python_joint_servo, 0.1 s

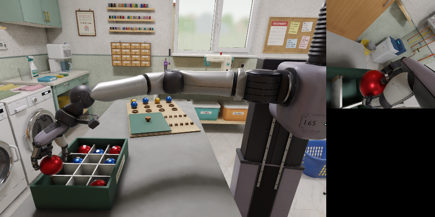R joints 91 99 83 50 -76 -44 -17, 319 -740 1000, 6 -7 -100, 80 -60 9, 35, tips 12 6 105, 12 70 105, 5 36 58, -8 35 51. Torso joints 823. Base. Camera 675 -364 1315, -93 -16 -34, -18 98 2
arm.servo_j([1.592, 1.728, 1.442, 0.877, -1.322, -0.769, -0.304])
arm.gripper.move(0.035)
arm.move_thumb(0.012, 0.006, 0.105)
arm.move_index(0.012, 0.070, 0.105)
arm.move_middle(0.005, 0.036, 0.058)
arm.move_ring(-0.008, 0.035, 0.051)
torso.move(0.823)
base.move(0.000, 0.000, 0.000)

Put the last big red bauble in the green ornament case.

arm.servo_j([1.576, 1.700, 1.293, 0.855, -1.159, -0.656, -0.370])
arm.gripper.move(0.020)
arm.move_thumb(0.013, 0.009, 0.105)
arm.move_index(0.013, 0.067, 0.105)
